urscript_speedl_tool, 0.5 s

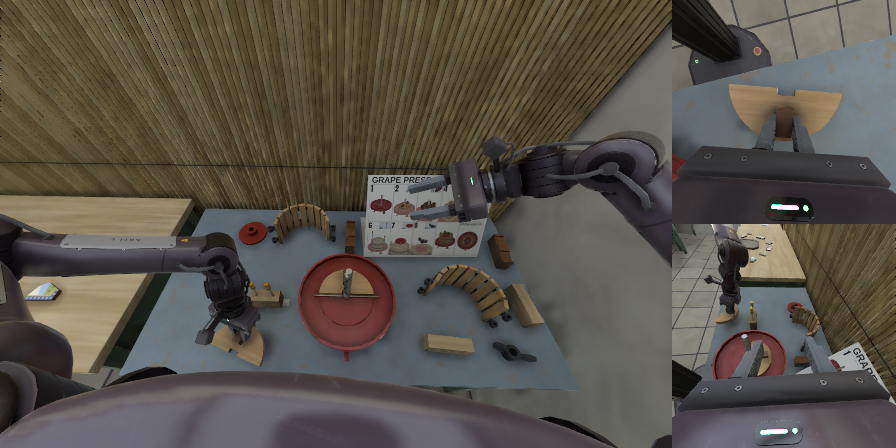R 169 343 334, -84 52 19, 11 -17 98, 58. L -256 655 146, -10 96 -25, -94 0 35, 21. Base. Camera 733, 0 78 62, 100 0 0

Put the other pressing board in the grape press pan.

speedl(in_tool([-0.001, 0.001, 0.000, 0.00, 0.00, 0.00]), a=5) # right
rq_move(121) # right
speedl(in_tool([-0.004, -0.085, -0.072, -0.20, 0.00, 0.69]), a=5) # left
rq_move(255) # left
set_base([0.000, 0.000, 0.000])
